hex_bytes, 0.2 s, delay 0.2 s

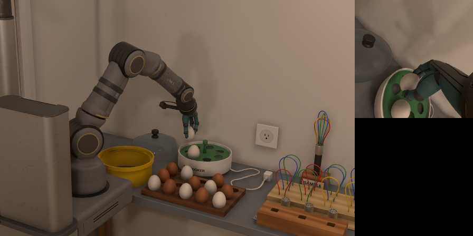R 66 726 1900, 0 100 0, 43 0 90, 35, tips 13 14 104, 17 63 105, 3 60 105. Base. Camera 1701, 1 33 94, 100 -3 0

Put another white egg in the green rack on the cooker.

7F6806849800800800BF8800800800800800800800800800800800800
